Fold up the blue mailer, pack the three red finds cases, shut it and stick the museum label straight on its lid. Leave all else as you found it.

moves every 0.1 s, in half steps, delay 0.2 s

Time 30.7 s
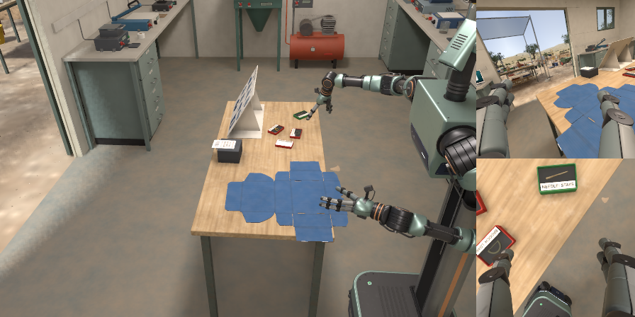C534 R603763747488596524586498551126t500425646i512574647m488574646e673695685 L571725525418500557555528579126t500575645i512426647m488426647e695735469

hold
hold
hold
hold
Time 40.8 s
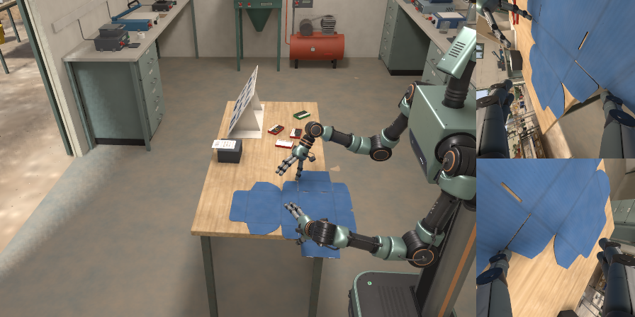C534 R545769611450578462439437451126t500423644i512574647m488574646e650747627 L539768531470555578520583449126t500578644i512426647m488426647e635748477

R521504493t500502501 L516500492496498498500
R524504501 L521500501496498498500
R526504500 L523498502
R526504497 L523498499497498500500
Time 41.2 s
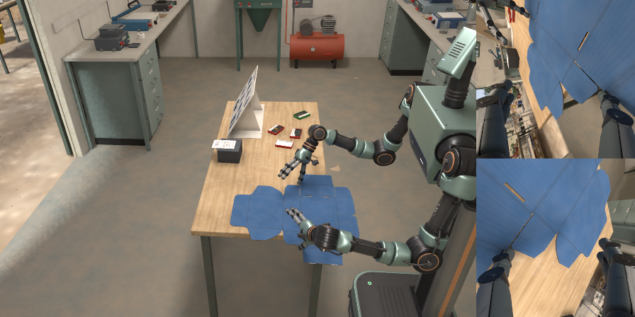C534 R548769609449577462439436452126t500427646i512574647m488574646e653749624 L542768528469557576522582447126t500576645i512426647m488426647e638748474

R525504495 L522498498
R517504496t500496498 L514498501
R507504496t500495498 L507500505
R503504495t500494498 L502498509
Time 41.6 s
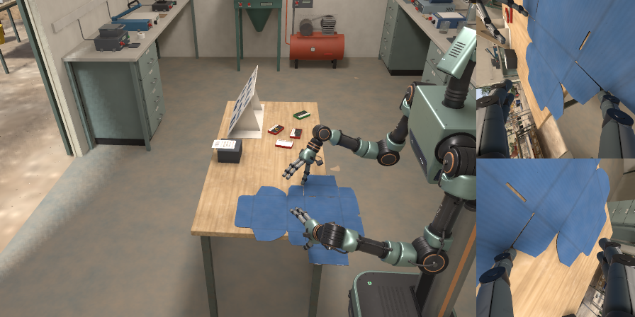C534 R552769608449577462439436453126t500428647i512574647m488574646e657749625 L546768528469558575523581446126t500576645i512426647m488426647e641749473

R502504493 L502498509
R503504495t500495498 Lt500498501
R505504496497500500500 Lt500497501
Rt500496498 Lt500496502
